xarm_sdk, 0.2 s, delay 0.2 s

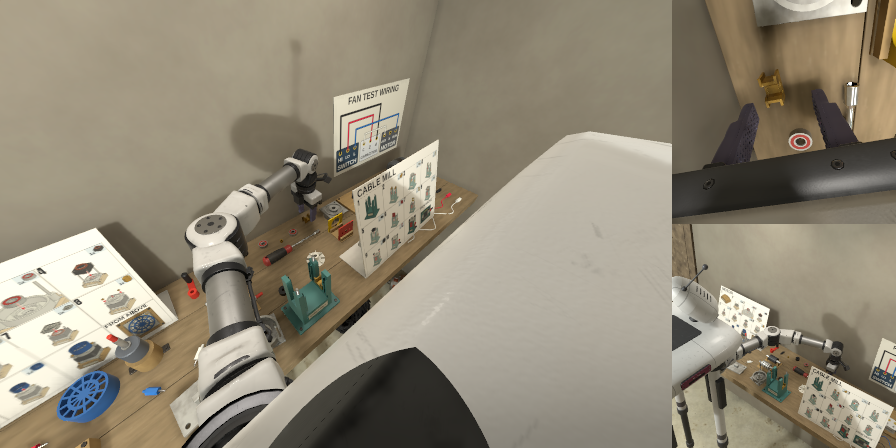R 782 -394 51, 10 1 -100, -99 -9 -10, 54. Base. Camera 232 -54 609, 54 -48 -69, -66 -75 0
arm.set_servo_cartesian([782.3, -394.0, 50.5, -174.5, -0.1, -84.6])
arm.set_gripper_position(414)
base.move(0.0, 0.0, 0.0)

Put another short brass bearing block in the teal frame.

arm.set_servo_cartesian([785.5, -393.0, 23.4, -174.5, 0.0, -84.6])
base.move(0.0, 0.2, 0.0)
